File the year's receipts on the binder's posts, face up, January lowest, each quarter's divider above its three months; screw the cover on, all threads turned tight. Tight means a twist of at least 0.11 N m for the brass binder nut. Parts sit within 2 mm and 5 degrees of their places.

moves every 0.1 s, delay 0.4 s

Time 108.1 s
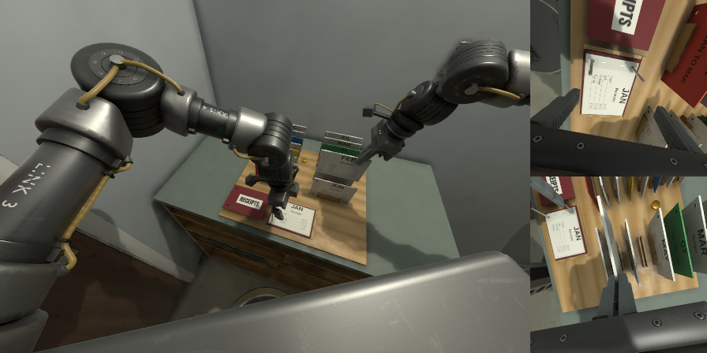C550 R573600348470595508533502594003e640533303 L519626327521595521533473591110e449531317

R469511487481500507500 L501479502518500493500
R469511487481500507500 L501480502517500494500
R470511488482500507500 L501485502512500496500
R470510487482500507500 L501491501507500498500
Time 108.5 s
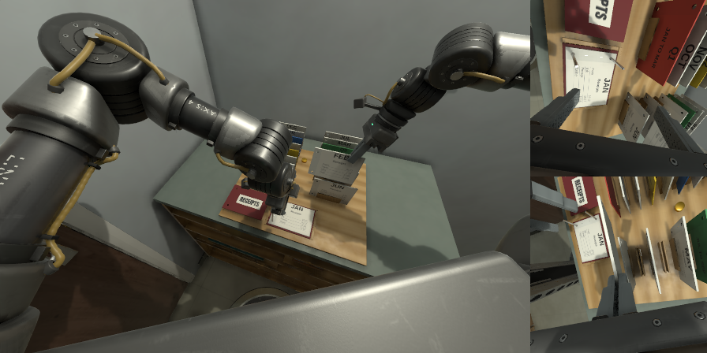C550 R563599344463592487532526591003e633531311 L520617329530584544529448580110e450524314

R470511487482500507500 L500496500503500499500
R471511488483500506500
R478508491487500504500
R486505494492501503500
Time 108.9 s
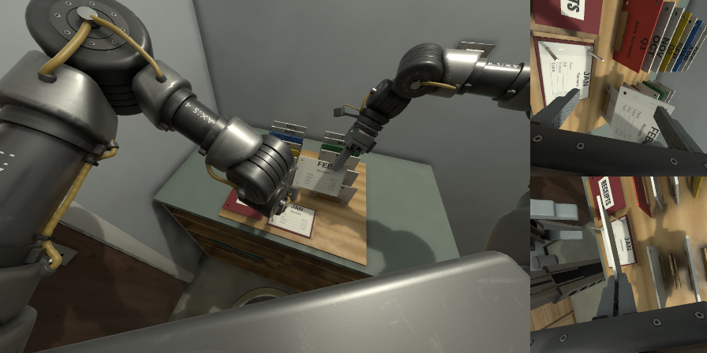C550 R552603339456583467529548583003e627534318 L520611329536572559524431569110e453521313

hold
R499500498499500501500 L501500499
hold
hold
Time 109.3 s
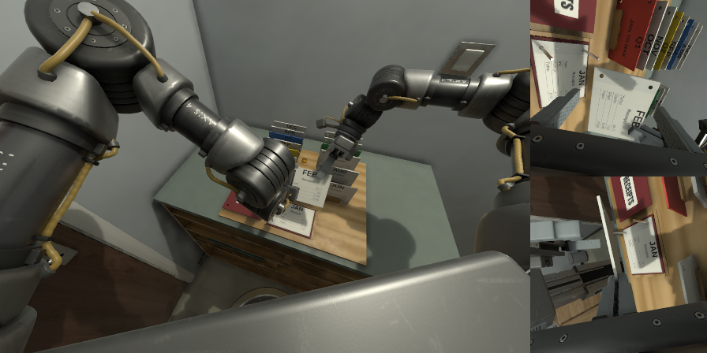C550 R540608334450569448524569568003e620542325 L520610329537570561524429567110e454520312

hold
hold
L501502501
L502504504
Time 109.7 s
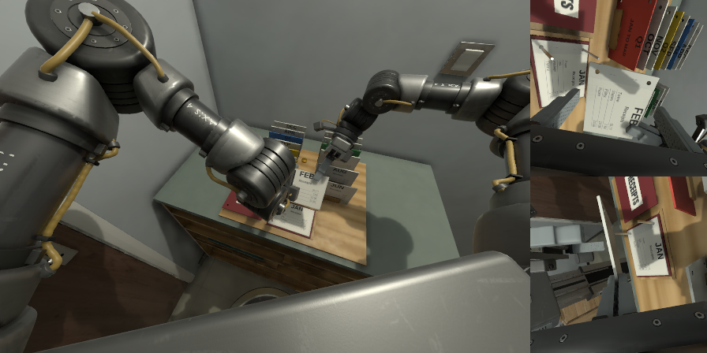C550 R539608334449567447523571567003e619543325 L520610329537570561524429567110e454520312

L503509508
L503512511
L503510510
L502506507
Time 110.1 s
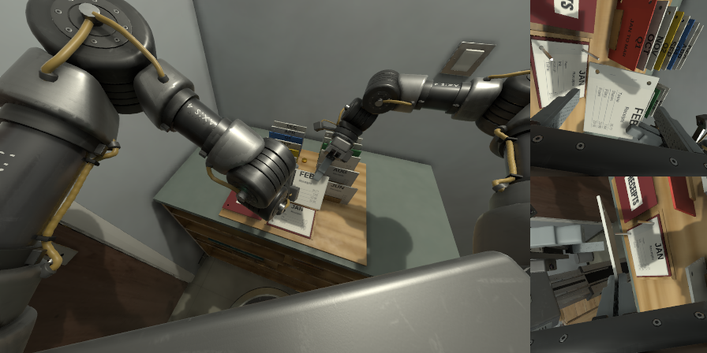C550 R539608334449567447523571567003e619543325 L520610330537570561524429567110e454521313

L501503502
hold
hold
L500500500500500500487
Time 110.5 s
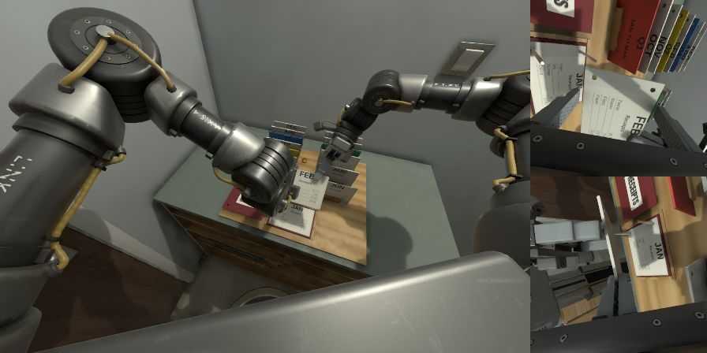C550 R539608334449567447523571567003e619542325 L522614334536570561524430567110e453526314

hold
hold
hold
hold
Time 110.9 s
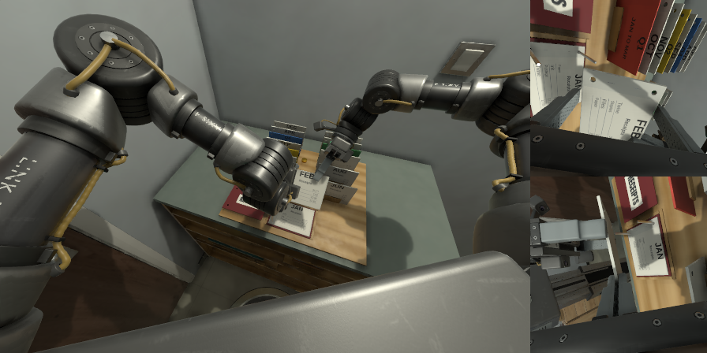C550 R539608334449567447523571567003e619543325 L522615334537570561524429567110e453527315

hold
R499500500500500500517 L500500500500500500490
hold
hold
hold
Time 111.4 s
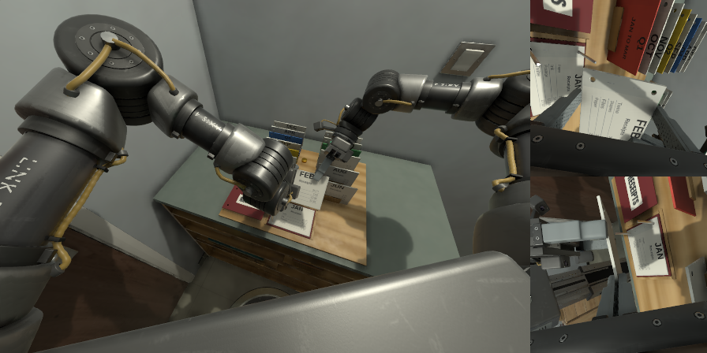C550 R539608334449567447523571567003e619542325 L522615334537570561524429567104e453527315

R501498501
R502495504
R507491513502500499500 L499502498497500501500
R516488525505500498500 L498506496492500502500
R526491535509500497500 L497510495487500504500
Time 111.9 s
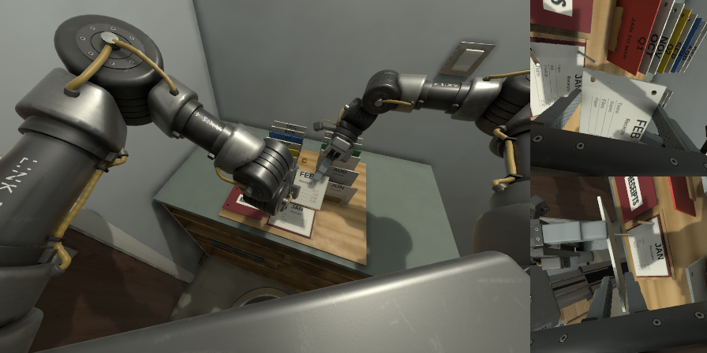C550 R539608334449567447523571567020e619542325 L522615334536570561524429567104e453527315

R534499541514500495500 L497513494484500506500
R539507542517500494500 L497514493482500506500
R542510542519500493500 L498514493482500506500
R543511543519500493500e503489495 L497514493481500507500
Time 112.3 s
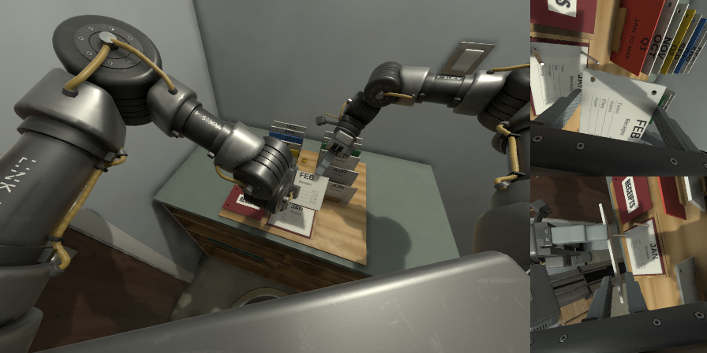C550 R542605339449569449524568569020e618539326 L522616333535573558525433570104e452527315

R542510543519500492500e503490495 L497515492481500507500
R541510543519500492500e505495495 L496515492482500506500
R541510543520500493500e507497494 L496514492482500506500
R541509542519500493500 L497513493482500506500
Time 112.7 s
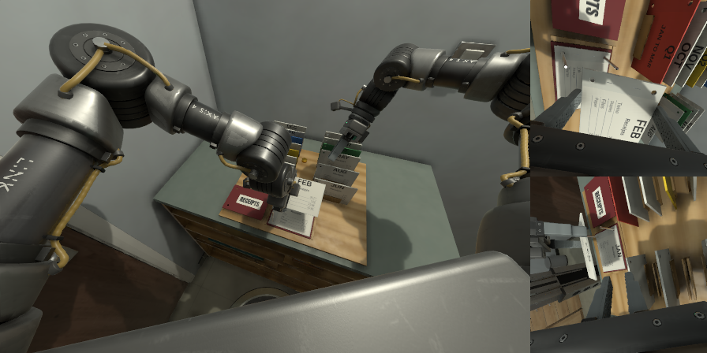C550 R559607358455584468529547583020e618532324 L521622331528589536530457585104e449530316

R541509542519500493500 L498513493483500506500
R535507535516500494500e508511497 L498510494487500505500
R524505524511500496500 L498506497493500503500
R513503513506501497500 L499502499497501501500
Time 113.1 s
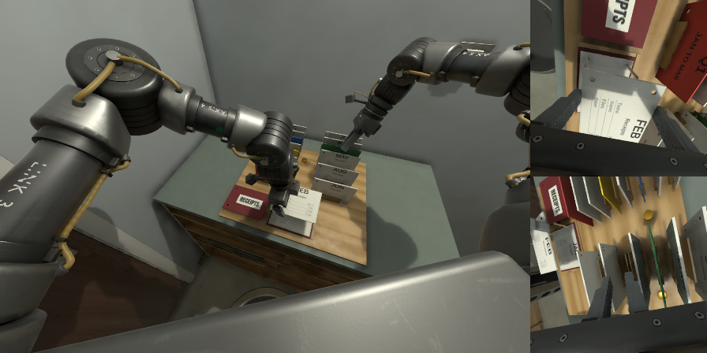C550 R576611375464593491532521592020e620530322 L519628327519598511533483593104e451534317

R504501505
hold
R499499500501500500500
R500500500
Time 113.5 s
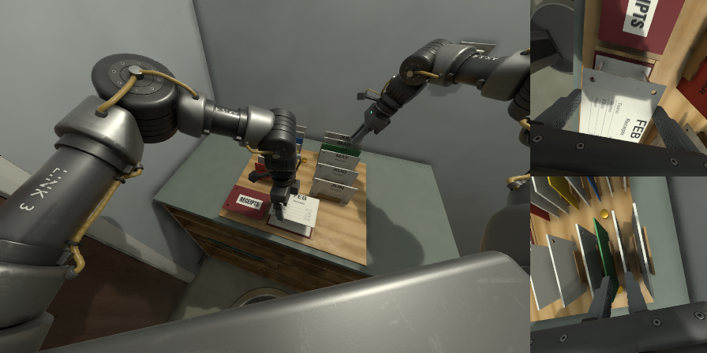C550 R587613387470595508533503594020e622533321 L518632326513599496534499594104e454537317

hold
hold
hold
R499501499 L499501500
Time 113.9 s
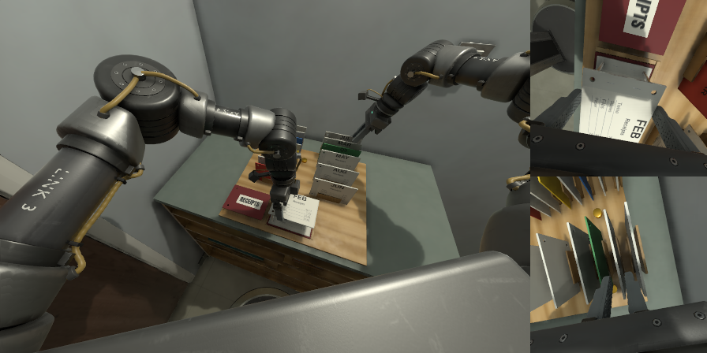C550 R589613389471595510533500594020e622533321 L519632326513599495534500594104e454537317

R500503500 L499503500
R500506500 L500507500
R500509500 L500512500
R499511500 L500518500
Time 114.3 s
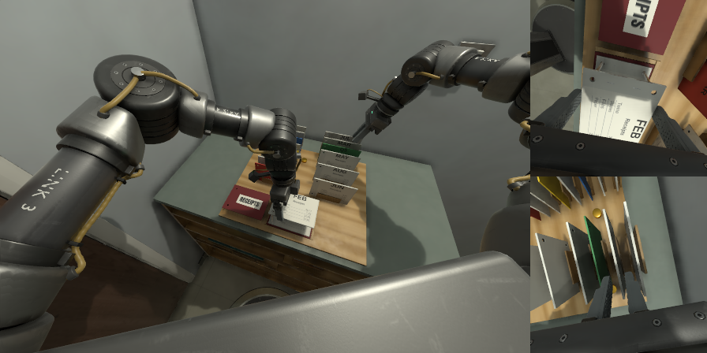C550 R589613388471595511533500594020e623534321 L518632326513599495534500594104e454537317

R499511500 L500522500
R499510500 L500527499
R500510500 L500528499
R500510500 L500523500
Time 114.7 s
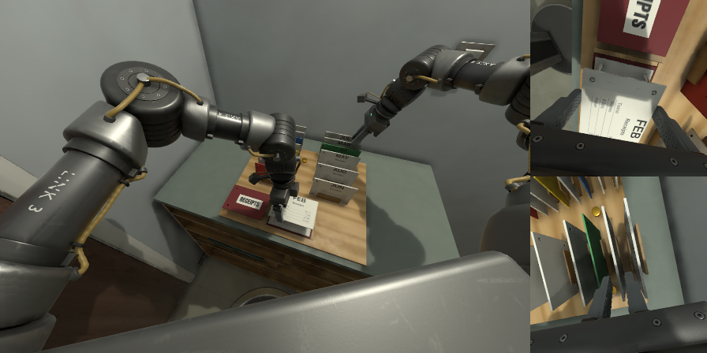C550 R589617389471595510533500594020e622536322 L518637326513599495534500594104e455540317

R500508500 L500514500
R500505500 L499506500
hold
hold
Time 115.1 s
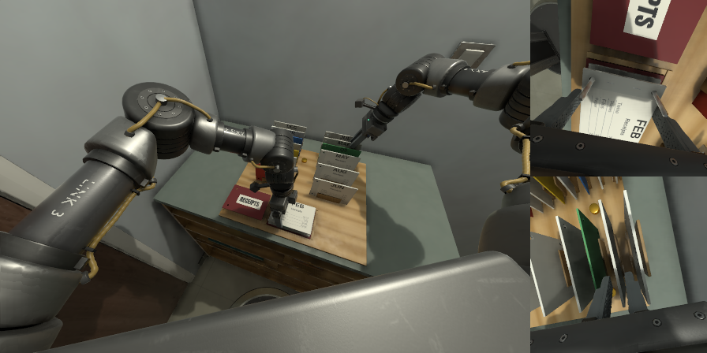C550 R589620389471595510534500594020e623537322 L519646326513599495534500594104e456547317

L500500500
R499500500500500500480 L500500500500500500510
R500500500
hold
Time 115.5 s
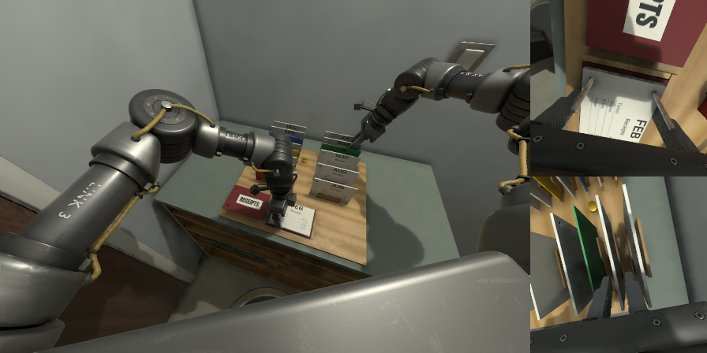C550 R589622389471595510533500594020e622539322 L518649326513599495534500594104e456549317

R500499499
hold
hold
hold
hold
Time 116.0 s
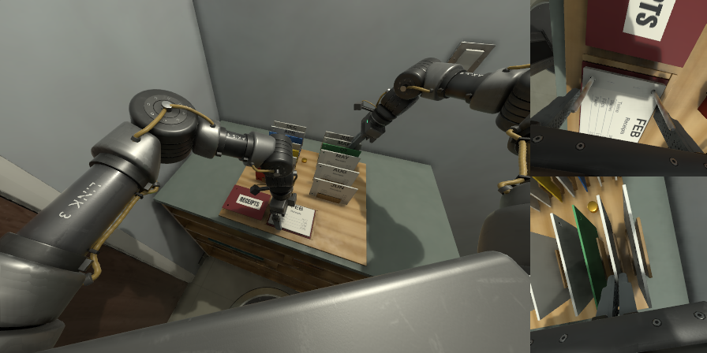C550 R589622389471595510533500594003e622539322 L518649326513599495534500594110e456549317

R500493500 L500492500
R500485500 L500482500501499499500
R499469500 L500464501505499498500
R499455500 L500451501509500497500
R499445499e496470495 L501454501514500496500
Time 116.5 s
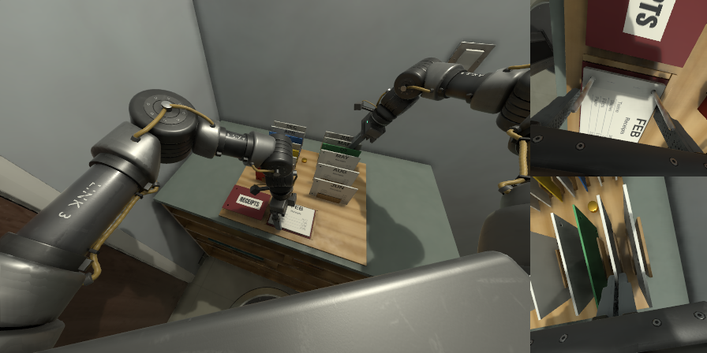C550 R589622388471595510533500594003e623538322 L518648326513599495534500594110e456549317

R499444498e494469495 L501464502517500494500
R499452498499500500500e491473497 L502474503518500493500
R496464497498500501500e491479499 L502478504518500493500
R488483488494500502500 L502480504518500494500
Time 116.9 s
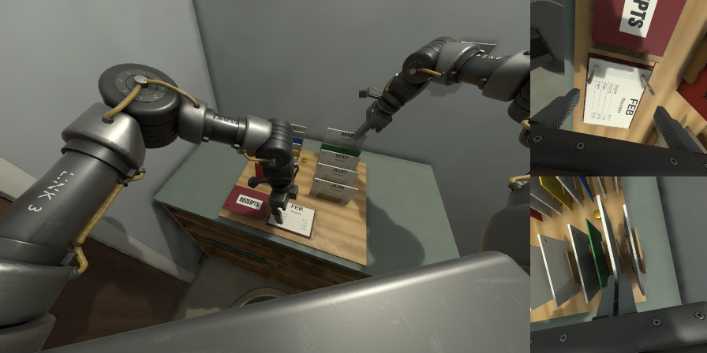C550 R588609389471595510533500594003e622533321 L519634326516599504533491594110e453540317

R479499477491500503500 L501479504518500494500e502482495
R471509468488500504500 L502479503519500494500e507482494
R467510463486499505500e500502501 L502479502519500493500
R466511462485500506500e499503502 L501480502518500493500
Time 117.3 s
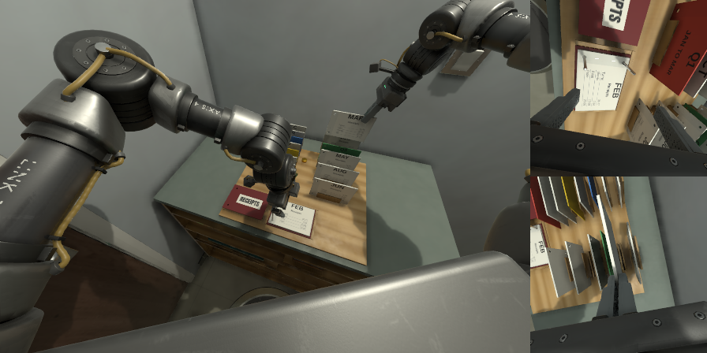C550 R587591386470595507534503594003e619521319 L519622328526591531531461587110e449529316

R465511462484500506500e500508503 L500481502516500494500
R465512462484500506500e501512504 L501487501511500496500
R466513461485500506500 L501492501506500498500
R466513462485500506500
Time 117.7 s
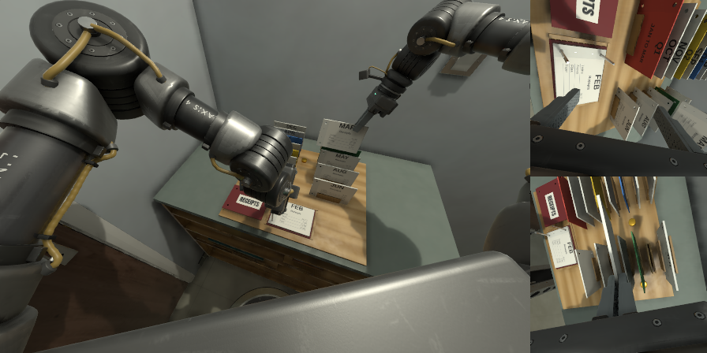C550 R576594375465593493533520593003e619522320 L520614329533579551527440576110e450524314

R466513462485500506500
R465513461485500506500
R465513461485500506500
R465513462485500506500
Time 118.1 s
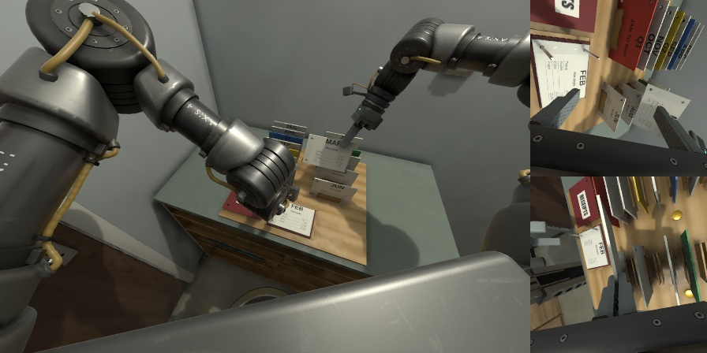C550 R560600357457586471530543585003e620528322 L520610329537570561523429567110e454520312

R468512465486500505500
R476509473489500504500
R485506483493500503500
R493503492
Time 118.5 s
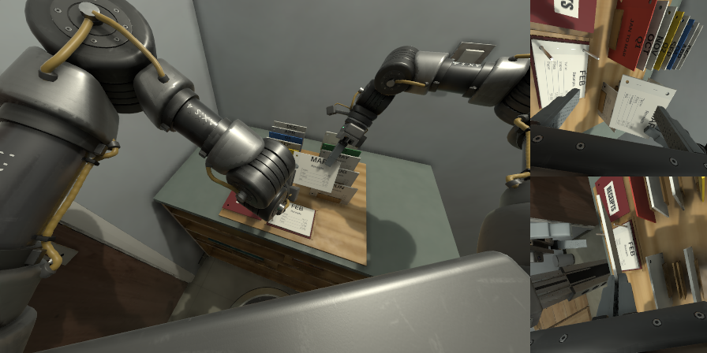C550 R547605342452575455526562574003e620537324 L520610329537570561524429567110e454520312

R497501497
hold
hold
L500502501
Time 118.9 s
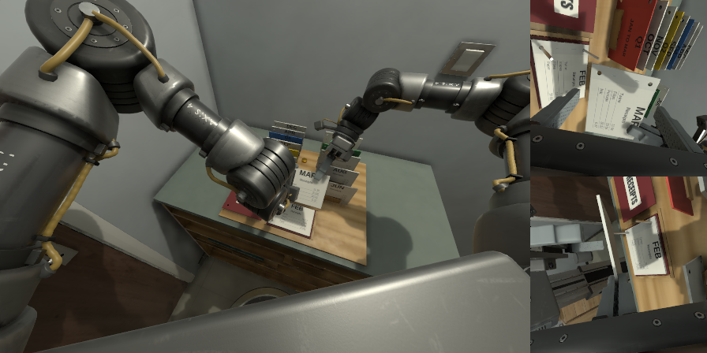C550 R540608334449568447524571567003e619543325 L520610329537570561524429567110e455520312

L501504503500499500500
L503508508
L504511511
L503510510
L502507506
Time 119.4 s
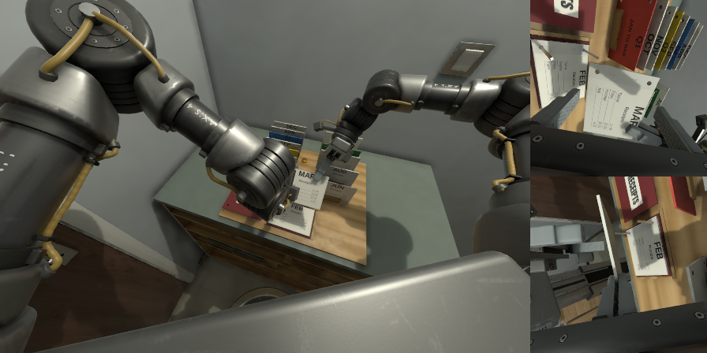C550 R539608334449567447524571567003e620543325 L520610330537570561524429567110e454521312

L501503502
hold
hold
L500500500500500500487
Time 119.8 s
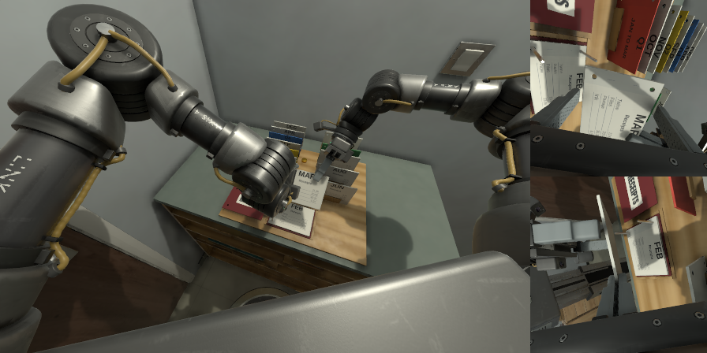C550 R539608334449567447524571567003e619543325 L522614333536570562523429567110e454526314

hold
hold
hold
hold
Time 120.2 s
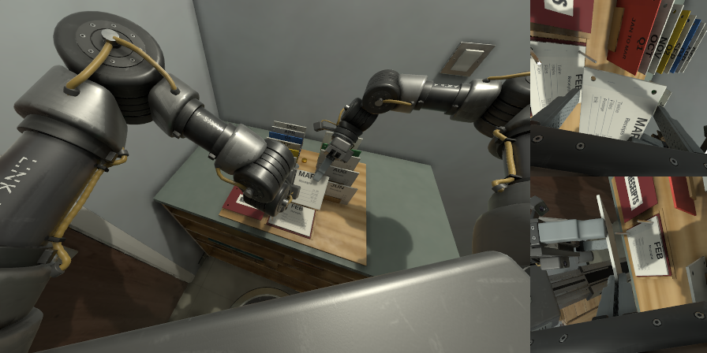C550 R539608334449567447524571567003e619544325 L522614334536570562523429567110e454526314

hold
R500499500500500500517 L500500500500500500490
hold
hold
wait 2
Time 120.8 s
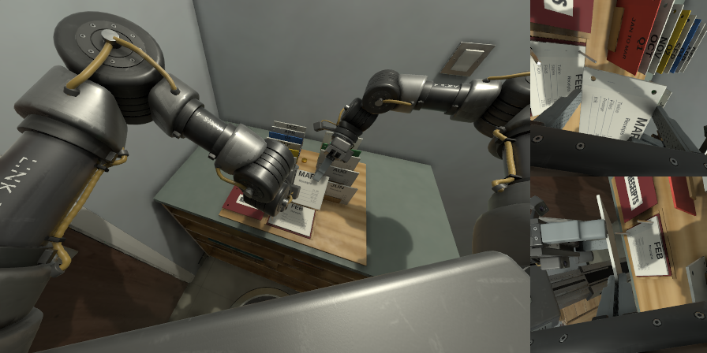C550 R539608334449567447524571567003e619543325 L522615334536570562523429567104e454526314

hold
R500499502
R501495505
R502491512502500500500 L499502498497500501500
R503489521505501499500 L498506496492500503500
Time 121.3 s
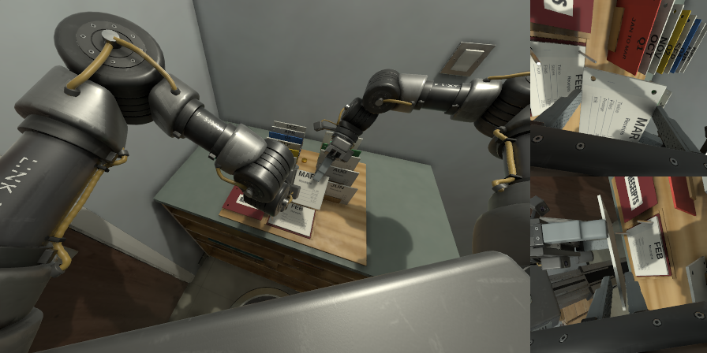C550 R539608334449567447524571567020e619543325 L522615334536570562523429567104e454526314

R501492527510501498500 L497510495487500504500
R497501528515501497500 L496513494484500505500
R494508527519501497500 L496515494482500506500
R493511526520501497500 L497515493481500507500
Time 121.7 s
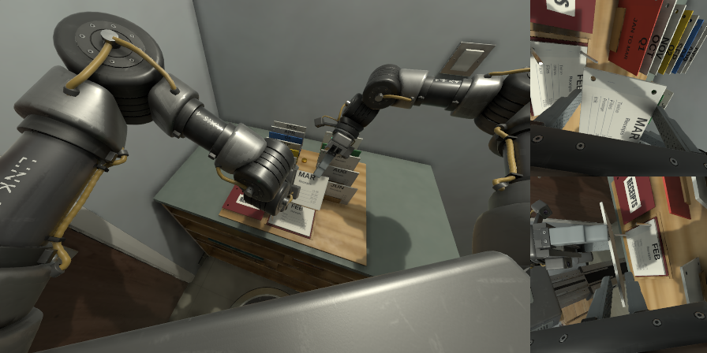C550 R540606337449568448524569568020e619542326 L522615333535572560524431569104e453526314

R494510526520501497500 L498515492481500507500
R493510526519502497500e497497501 L497515492481500506500
R493510526519502497500e497497501 L497515492482500506500
R493510526520502496500 L496514493482500507500
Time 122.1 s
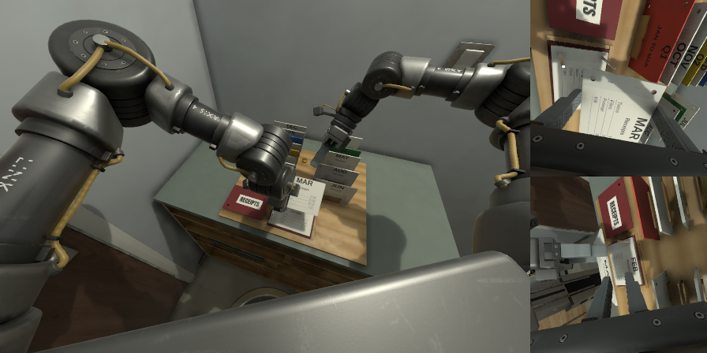C550 R539606348451580465527552581020e617538327 L521621331529586541528451582104e450528315

R493509525520501496500 L497513493482500506500
R494509525519501497500 L497512493483500505500
R495507521516501498500 L498510495488500504500
R496505515511501498500 L499506497493500503500
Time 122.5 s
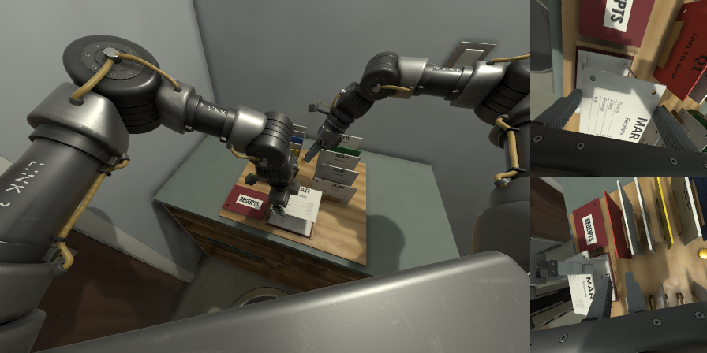C550 R536611360455589492531524592020e615537327 L519628328519597514532480593104e451533316

R498502508506501499500
L499500499
R500500500501500500500
hold
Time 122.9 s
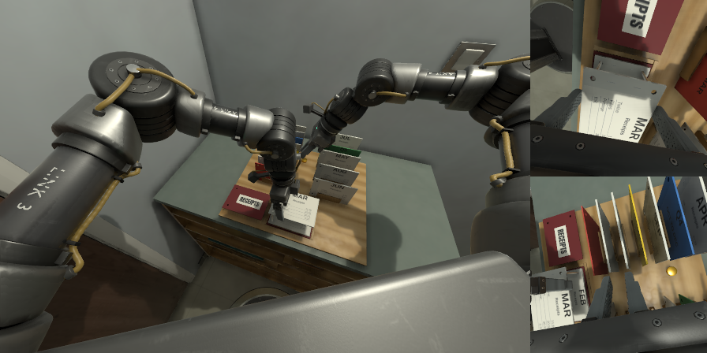C550 R534614369458590512533503594020e614538328 L519632326513599496533499594104e454537316

hold
L500501501
L500502500
L500506500
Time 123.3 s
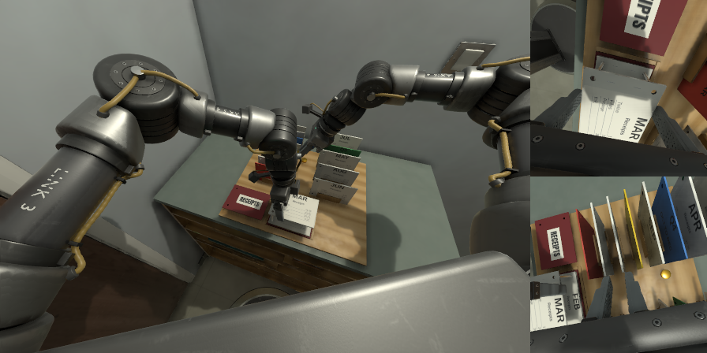C550 R534614370458590514533500594020e614539328 L518632326513599496533500594104e454537317

L500511500
L500517500
L500522500
L500526500
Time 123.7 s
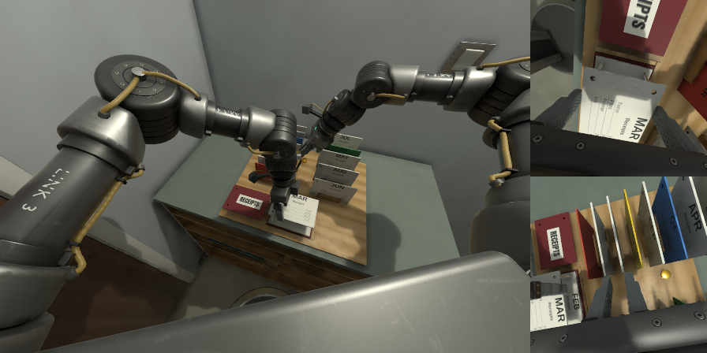C550 R534614370458590514533500594020e614539328 L518633326513599496533500594104e454537317

L500527499
L500521499
L500513500
L500506500
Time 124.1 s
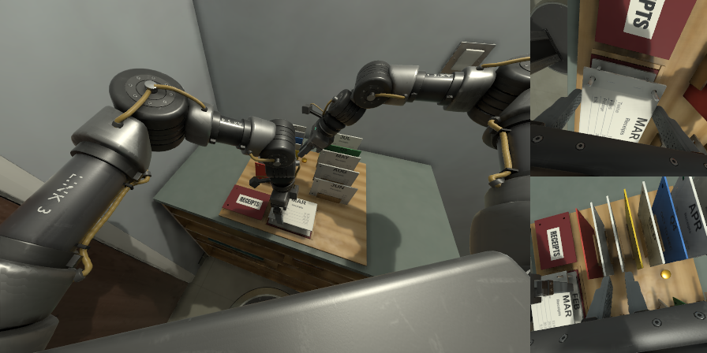C550 R534614370458590514533500594020e614539328 L519640326513599496533500594104e455542317

L500501500500500500510
hold
hold
L499500500
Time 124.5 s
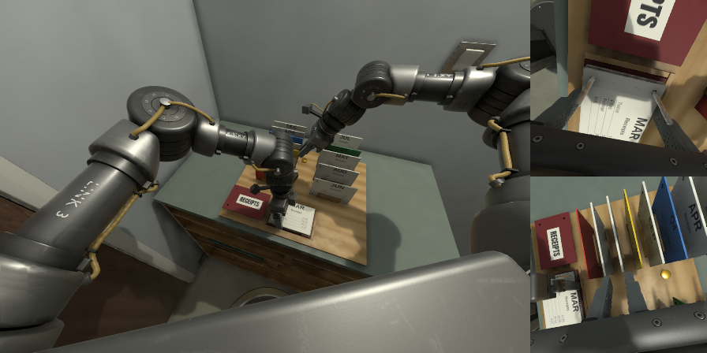C550 R534614370458590514533500594020e614539328 L519648326513599496533500594104e457548317

hold
hold
hold
L500494499
L500485499501500500500
